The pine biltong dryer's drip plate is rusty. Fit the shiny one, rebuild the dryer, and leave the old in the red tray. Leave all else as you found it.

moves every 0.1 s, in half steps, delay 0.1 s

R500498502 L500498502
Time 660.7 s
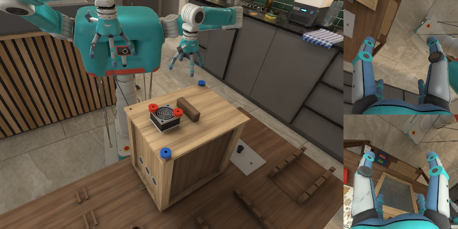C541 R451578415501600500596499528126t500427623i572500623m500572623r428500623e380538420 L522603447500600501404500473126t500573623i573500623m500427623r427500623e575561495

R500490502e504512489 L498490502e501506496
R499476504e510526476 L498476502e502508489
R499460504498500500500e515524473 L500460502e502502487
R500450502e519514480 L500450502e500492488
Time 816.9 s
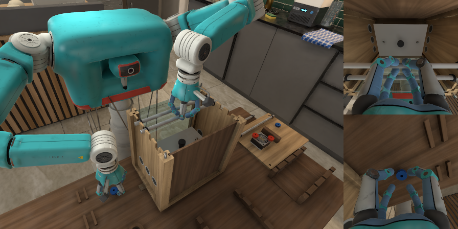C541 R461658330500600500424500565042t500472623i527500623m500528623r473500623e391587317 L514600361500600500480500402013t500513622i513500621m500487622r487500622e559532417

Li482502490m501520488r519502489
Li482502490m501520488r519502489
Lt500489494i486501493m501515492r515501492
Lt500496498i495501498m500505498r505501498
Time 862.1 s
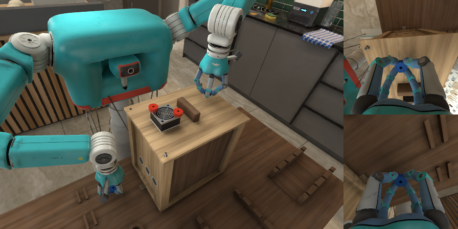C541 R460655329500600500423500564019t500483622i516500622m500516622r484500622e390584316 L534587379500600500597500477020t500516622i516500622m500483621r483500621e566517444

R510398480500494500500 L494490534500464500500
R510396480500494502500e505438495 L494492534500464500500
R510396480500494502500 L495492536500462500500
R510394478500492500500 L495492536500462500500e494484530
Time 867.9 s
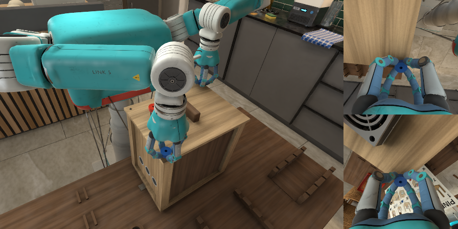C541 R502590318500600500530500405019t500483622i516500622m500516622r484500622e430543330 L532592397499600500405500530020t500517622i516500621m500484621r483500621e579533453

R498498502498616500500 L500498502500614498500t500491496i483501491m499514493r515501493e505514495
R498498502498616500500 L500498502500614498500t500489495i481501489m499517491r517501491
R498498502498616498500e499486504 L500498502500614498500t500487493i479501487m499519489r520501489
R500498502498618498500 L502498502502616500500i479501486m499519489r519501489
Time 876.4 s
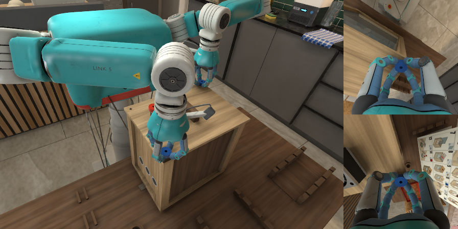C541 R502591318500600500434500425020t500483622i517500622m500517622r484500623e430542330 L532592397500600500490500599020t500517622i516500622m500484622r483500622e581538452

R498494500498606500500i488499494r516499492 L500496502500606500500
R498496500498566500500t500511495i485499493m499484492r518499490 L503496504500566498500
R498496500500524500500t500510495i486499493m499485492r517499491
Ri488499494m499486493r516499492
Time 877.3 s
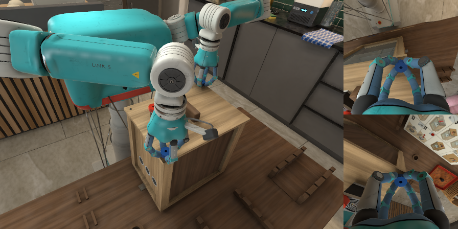C541 R502591318500600500405500467020t500483622i517500622m500516622r484500623e430540331 L532592397500600500541500591020t500517622i517500622m500484622r483500622e581540451

R498496500500498500500t500499500i501500500m500501500r499500500 L502496502500496500500t500501500i501500500m500499500r499500500
Rt500498500i502500500m500502500r498500500 Lt500502500i502500500m500498500r498500500
R498496500500490500500t500497500i503500500m500503500r497500500 L500496502500488500500t500503500i502500500m500497500r497500500
R500496502500450500500t500496500i504500500m500504500r496500500 L500496502500450500500t500503500i502500500r497500500
R500496502500410500500i502500500 L498498502500408500500t500502500i502500499m500498500e493482505
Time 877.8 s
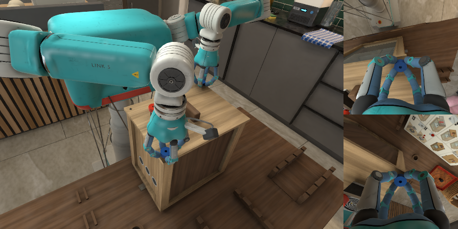C541 R502590318500600500407500464025t500480623i519500622m500519622r481500623e430540331 L532592397500600500537500593025t500520622i520500623m500481622r481500622e581540451

R501498504500390500500i502500500m500503500r496500500 L498498502500390500500
R498498502500386500500t500499500i502500501m500503500e499510494 L498496502500386500500r499500500
R498498502500386502500t500499500 L498498502500386500500t500501500i503500500m500497500r498500500
R498496502502386502500t500498500i502500501 L498498502500386500500t500502501i503500501r497500501e493482505
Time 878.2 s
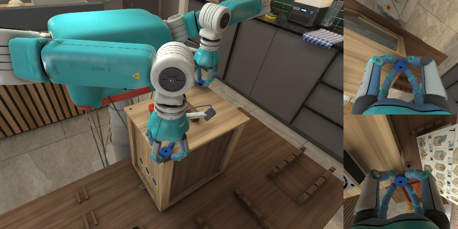C541 R502590318500600500467500406032t500477623i522500622m500523623r477500623e430543330 L532592397500600500453500588029t500522622i521500622m500479622r479500622e580535452

R500498502502386502500i502500501m500501501r499500500 L498498500498386502500t500502501m500497501r497500501
R500496500500386500500e500506498 L500496500498386500500t500502501
R500496502500386500500i501500500 L500496502500386500500
R498496502502386500500t500500501 L498496502500386502500t500501500m500499500e491480504
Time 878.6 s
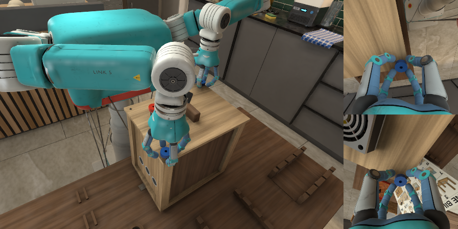C541 R502590318500600500540500408036t500475623i524500623m500524623r476500623e431545329 L532592397500600500405500533034t500524623i524500623m500476623r476500623e578533453

R498498502502386502500 L498498500500386500500r499500500
R498498502500386502500 L498498500500386500500
R500498502500386500500e500506498 L498498502500386500500e491484506
R500496502500388500500 L498496502498386500500
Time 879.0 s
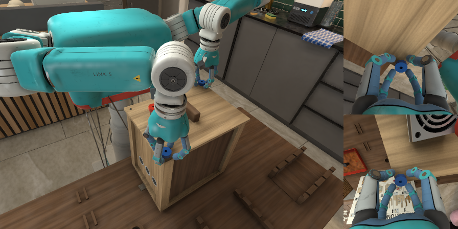C541 R502590318500600500598500481036t500475623i524500623m500524624r475500623e431547328 L532592397500600500420500441036t500524623i524500623m500476623r475500623e576528454

R498496502500388500500 L496496503498386500500
R498498502500386502500 L498498502500386500500e491482504
R500498502500386502500 L500498500500386502500
R498496502500386502500e500504500 L498496500500386500500e486478503
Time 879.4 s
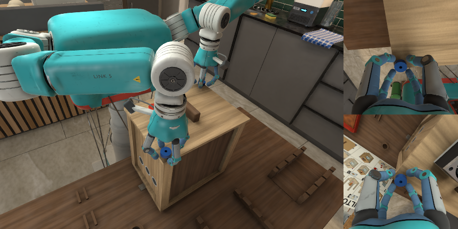C541 R502590318500600500579500561036t500475624i524500623m500524624r475500623e431549328 L532592397500600500492500400036t500524623i524500623m500475623r475500623e574524455

R498496502502386500500 L498498502500386500500
R498496500502386500500 L498498502500386500500
R500498500500386500500e502504500 L498498502500386500500e487480505
R500498502500386500500 L498498502500386500500
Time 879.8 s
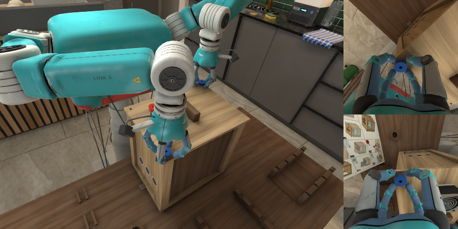C541 R502590318500600501506499600036t500475624i524500623m500524624r475500623e431550328 L532592397500600500571500429036t500524623i524500623m500475623r475500623e571520456

R498496502500388500500 L498496500500388500500
R498496502500386502500 L498496500500388502500e482478503
R498496502500386502500 L498498500500386502500
R498498502500394500500e500502498 L498498502500394500500
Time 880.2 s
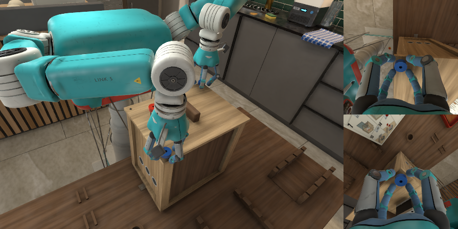C541 R502590318500600500436500577036t500475624i524500623m500524624r475500623e431551328 L532592397500600500600500496036t500524623i524500623m500475623r475500623e569517457

R498498500500434500500 L498496502500434498500
R500496500500478500500 L498496502500476500500
R500496502500496500500
hold
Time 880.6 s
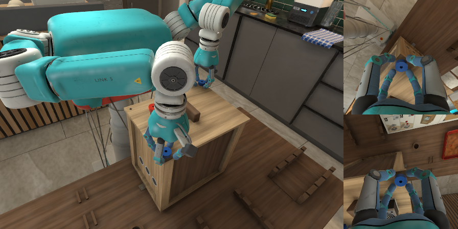C541 R502590318500600500407500536036t500475624i524500623m500524624r475500623e431552328 L532592397500600500589500546036t500524623i524500623m500475623r475500623e566514457

Rt500505500i496500500m500495500r504500500 Lt500496500i496500500m500504500r504500500
R498498500t500506500i495500500m500494500r505500500 Lt500495500i495500500m500505500
R498498500500502500500t500506500m500494500r505500500 L500498502500502500500t500495500i495500500r505500500
Rt500504500i495500500m500495500r505500500 Lt500495500i495500500m500505500r505500500
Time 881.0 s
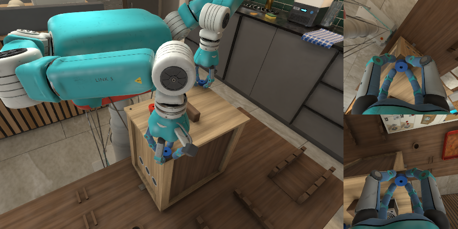C541 R502590318500600500407500536029t500479624i522500623m500521624r478500623e431552328 L532592397500600500589500546030t500521623i522500623m500478623r478500623e566514457

R498498502500502500500t500504498i496500498m500494497r505500498 L498498500500502500500t500499500i499500500m500501500r501500500
Rt500510495i487500494m500486493r513500494 Lt500495498i492500497m500508497r507500497
R500496502500510500500t500515492i480500489m500479488r520500489 L498498500500510500500t500489494i483500491m500516492r516500492
R500496502500548498500t500516491i479500488m500478487r520500488 L498496502500548500500t500483491i477500486m500522487r522500487
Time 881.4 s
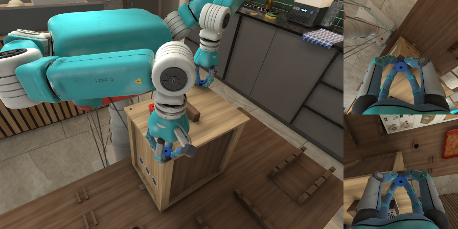C541 R502591318500600500408500538020t500483623i517500622m500517623r483500622e431552328 L532592397500600500590500544022t500518623i518500623m500483622r482500622e566514457

R498496502498590498500m500477486r520500488 L498496502498590498500i478500487
R498494502498610498500e498490502 L498496500498610498500t500487493i482500490m500516491r517500491e516518499
R498494502500612500500m500477487r520500489 L500494500500614500500t500490495i486500493m500513494r513500494
R498494502500614498500 L500494500500614500500
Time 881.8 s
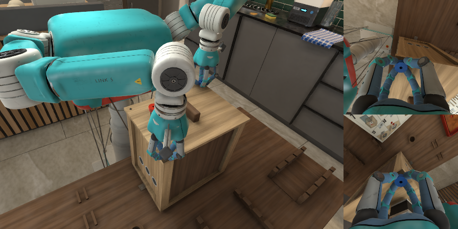C541 R502591318500600500450500587019t500484622i517500622m500516622r484500622e431551328 L532592397500600500598500479020t500517622i517500622m500484622r483500622e570519456

R498496502500614498500i479500488e498492502 L500496500498614500500e514518497
R498496502498614498500 L500496500498614498500t500488494i483500491m500516491r515500492
R498496502498614500500t500516491 L500496500500614498500t500487493i481500489m500518489r518500490
R498496502500614500500 L500496500500614498500t500485492i479500488m500520488r520500489
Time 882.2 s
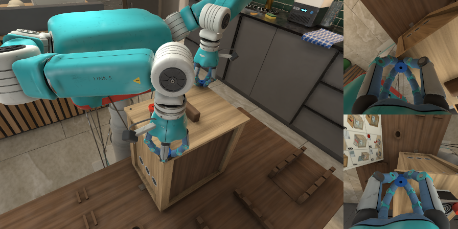C541 R502591318500600500523500597019t500484622i516500622m500516622r484500622e431550328 L532592398500600500557500418020t500517622i517500622m500484622r483500622e572522456

R498496502500614498500e498490502 L500496500498614500500e510516498
R498496502500614498500 L500496500498614500500
R498496502500614500500 L498494500500614498500
R498496502500614500500e501490504 L498496500500614498500e509516494
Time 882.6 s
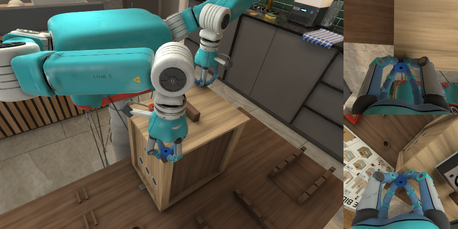C541 R502591318500600500593500537019t500484622i516500622m500516622r484500622e431548328 L532592398500600500465500406020t500517622i516500622m500484622r483500622e576527455

R498496502498614498500 L498496500500614500500
R498496502498614498500 L500494500500614500500
R498496500500614500500 L500496500500616500500e507514497
R498496500500614500500 L498496502500616498500t500487493i482501490m500518490r518501490
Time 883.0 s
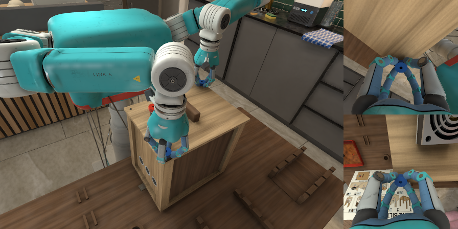C541 R502591318500600500589500454019t500484622i516500622m500516622r484500622e430546328 L532592397500600500406500465020t500517622i516500622m500484622r483500622e578530454

R498496502498614498500e499484504 L498496502500614498500t500485492i480501489m500520489r520501489
R498496500498616498500 L498496502500614500500t500487493i483501491m500516491r517501491
R498496500500614498500 L500494502500614500500t500490495i486501493m500513493r513501493e506514499
R498496500500614498500 L500496502500614500500i486501493r513501493
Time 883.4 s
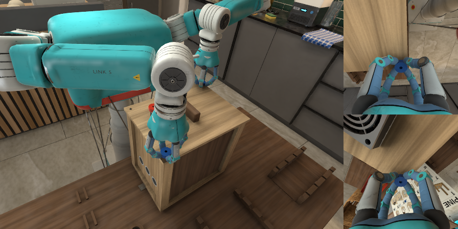C541 R502591318500600500534500406019t500484622i516500622m500516622r484500622e430544329 L532592397500600500408500539020t500517622i517500622m500484622r483500622e579533453

R498496500498614500500 L500496502500614498500t500489494i484501492m500514493r514501493
R498496500498614500500e501484506 L500496502500614498500t500489495i486501493m500513494r513501494e505512495
R498496500498614500500 L500496502500614498500i484501492m500514493r514501493
R498496500500614498500 L500496502500614498500t500487493i482501490m500517491r516501491
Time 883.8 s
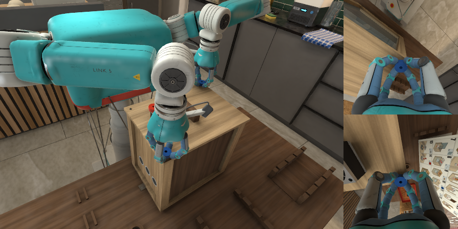C541 R502591318500600500442500418019t500484622i516500622m500516622r484500622e430542330 L532592397500600500479500598020t500517622i517500622m500484622r483500622e581537452

R498496500500606498500 L500496502502606498500t500485492i480501488m500519489r519501489e505514495
R498496500498568500500 L500496502502568500500i478501487m500520488r519501488
L500496502500524500500i479501488r519501489
R498496500500504500500 Li479501488r519501490
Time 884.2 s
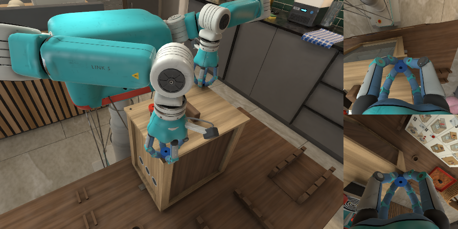C541 R502591318500600500406500466019t500484622i516500622m500516622r484500622e430541331 L532593397500600500539500592020t500517622i517500622m500484622r484500621e581540451

hold
Rt500512494i485500492m500483491r516500492 Lt500489494i484501491m500515492r515501492
Rt500504498i495500498m500494498r506500498 Lt500496499i494500498m500505498r505500498
R498496500500498500500t500499500i501500500m500501500r499500500 Lt500501500i501500500m500499500r499500500
R498498500500496500500t500498500i502500500m500502500r498500500 L500496502500496500500t500502500i502500500m500498500r498500500
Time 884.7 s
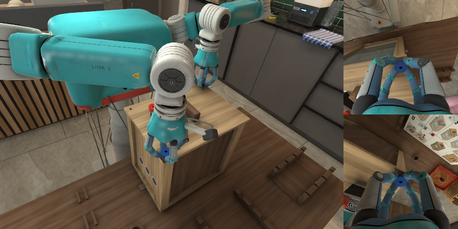C541 R502591318500600500405500467021t500483623i517500622m500517623r483500622e430541331 L532592397500600500540500591021t500518623i518500623m500483622r483500622e581540451

R498498500500490500500t500497500i503500500m500503500r497500500 L500496502500488500500t500503500i503500500m500497500r497500500
R498498502500452500500t500497500i504500500m500504500r496500500e500498500 L500496502500450500500t500504500i503500500m500497500r496500500
R498498502500408500500t500495500i505500501m500506500r495500500 L500498502500410500500m500497500r497500500
R500496502500388500500 L498498502500390500500r499500500e493480505
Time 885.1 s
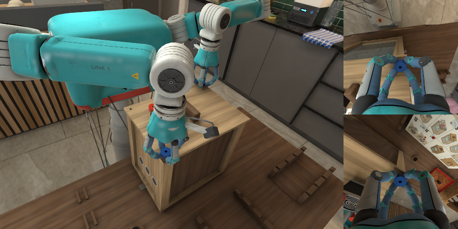C541 R502591318500600500417500444028t500479623i521500622m500520623r479500623e430541330 L532592397500600500515500599029t500521623i521500623m500480622r480500622e581538452

R500498502500388502500 L498498500500386500500i501500500
R498496502500388502500i502500500 L498496500500386500500t500501500i502500500m500498500r498500500
R498496502502386500500e499508496 L498498502498386502500t500502500i502500500r497500501e493484505
R498498502502386500500i501500500 L498498502498386500500i502500500m500498501
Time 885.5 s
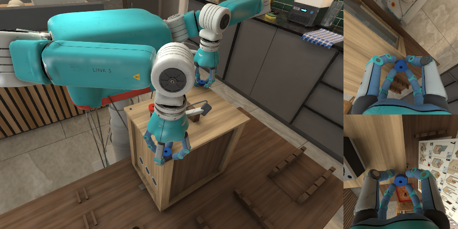C541 R502591318500600500477500403035t500476623i524500623m500524623r476500623e430543330 L532592397500600500444500583032t500523623i522500623m500478622r479500622e580535452

R498496502500386500500 L498496502500386500500m500498501r498500501
R500496502500386500500 L498498502500386502500e491484504
R500498502500386502500 L498498502500386502500
R498498502500386502500e502506500 L498496502500386500500r499500500
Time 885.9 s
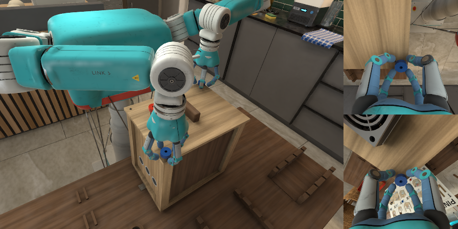C541 R502591318500600500567500425035t500476623i524500623m500524623r476500623e430546328 L532592397500600500400500501035t500525623i524500623m500476623r476500623e578531454

R500496502502386500500 L498496500500386500500
R500496502500386500500 L498498500500388500500e491480504
R498498502500386502500 L498498502500388500500
R498496502500386502500 L498496502500386500500
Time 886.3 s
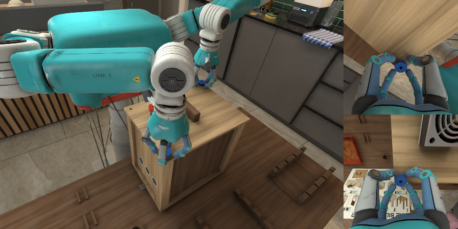C541 R502591318500600500600500502035t500476623i524500623m500524623r476500623e431548328 L532592397500600500434500425036t500525623i524500623m500476623r475500623e576527454

R500498502500386500500e500504498 L498498502498386500500e489482504
R500498502500386500500 L498498500498386500500
R498496500500386502500 L498496502500386500500
R498498502500386502500 L500496502500386500500e486482503
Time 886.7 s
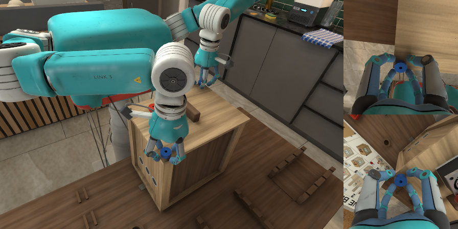C541 R502591318500600500572500569035t500476623i524500623m500524623r476500623e431549328 L532592397500600500503500400036t500525623i524500623m500476623r475500623e574524455

R498498502502388502500 L500498500500388500500
R498496502502386500500e498502498 L496498501500386502500
R500496502500386500500 L498498502500386502500
R500496500500386500500 L498496502500386500500e482478503
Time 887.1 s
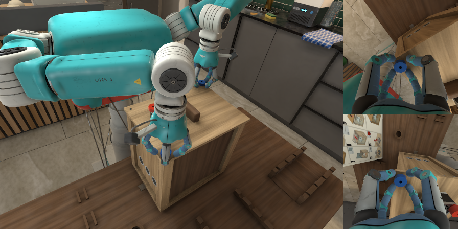C541 R502591318500600500484500599035t500476623i524500623m500524623r476500623e431551328 L532592397500600500584500445036t500525623i524500623m500476623r475500623e571520456

R498498502500386500500 L498498502500386500500
R498496500500386500500 L498496500500386500500
R498496500500394502500e500500500 L498496502500394500500e482476501
R500498502500434502500 L498498502500434500500
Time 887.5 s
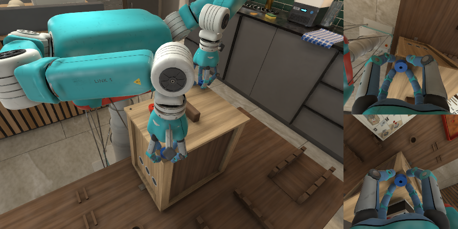C541 R502591318500600500421500561035t500476623i524500623m500524623r476500623e431552327 L532592397500600500599500517036t500525623i524500623m500476623r475500623e568516457

R498496502500478500500 L498498502500478500500
hold
hold
Rt500504500i497500500m500496500r503500500 Lt500497500i496500500m500504500r504500500
